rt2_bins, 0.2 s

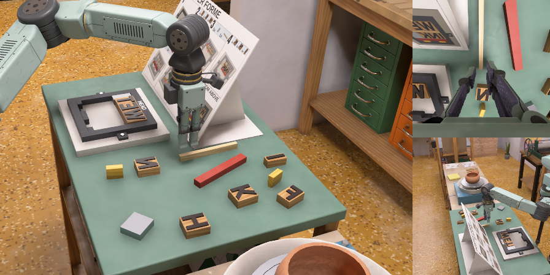R 694 -43 67, 0 0 -100, -5 -100 0, 22. Base. Camera 253 -916 713, 41 73 -55, 88 -47 4

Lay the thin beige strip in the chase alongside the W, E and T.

0 129 128 127 128 128 128 208 128 128 128
